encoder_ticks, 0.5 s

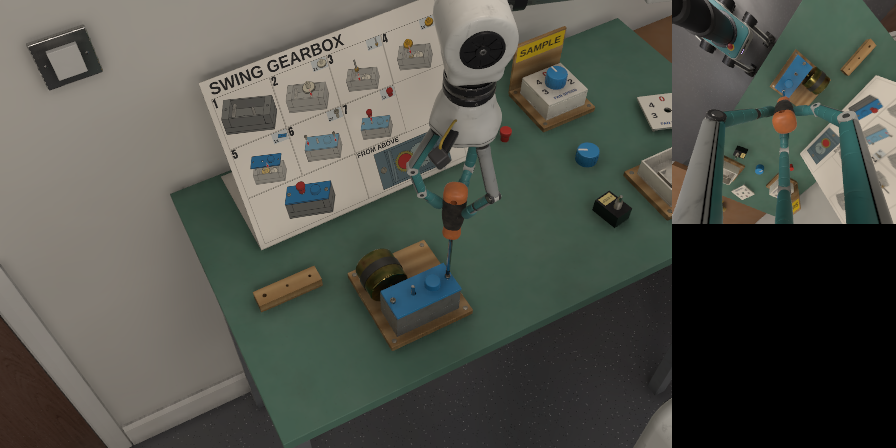R joints 99 28 -93 97 -84 89 -117, 478 -10 248, 2 0 -100, 99 10 2, 25, tips 0 -21 198, 18 11 199, -11 7 197. Torso joints 450. Base. Camera -60 374 1055, 57 -22 -79, -44 -89 -7
3170,2362,988,3152,1094,3064,719,25,0,-21,198,18,11,199,-11,7,197,450,0,0,2048

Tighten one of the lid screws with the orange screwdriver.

3172,2359,980,3155,1094,3060,971,10,2,4,189,-14,-15,181,8,-5,188,450,0,0,2048
